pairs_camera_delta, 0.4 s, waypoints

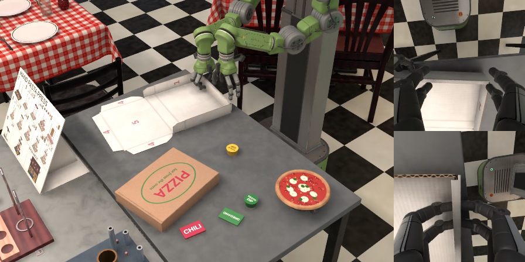R 37 -203 2201, 3 77 63, 87 -33 36, 5, tips 18 -13 129, 18 8 131, -18 8 131, -18 -14 129. L 124 -182 2055, 3 77 63, 49 54 -68, 112, tips 18 64 147, 18 -64 147, -18 -64 146, -18 64 147. Base. Camera 1241, -3 -77 -63

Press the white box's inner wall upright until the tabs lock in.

R: position x=+0 y=-2 z=-1 rotation rx=+0.1 ry=+0.6 rz=+0.5 grip=+2 thumb thumb_x=+0 thumb_y=-2 thumb_z=+0 index index_x=+0 index_y=+1 index_z=+0 middle middle_x=+0 middle_y=+2 middle_z=+0 ring ring_x=+0 ring_y=-1 ring_z=+0 | L: position x=-6 y=+12 z=-14 rotation rx=-0.3 ry=-7.7 rz=-6.4 grip=-24 thumb thumb_x=+0 thumb_y=-12 thumb_z=+0 index index_x=+0 index_y=+14 index_z=+0 middle middle_x=+0 middle_y=+15 middle_z=+0 ring ring_x=+0 ring_y=-14 ring_z=+0 | base forward=+0 left=+0 turn_left=+0.0
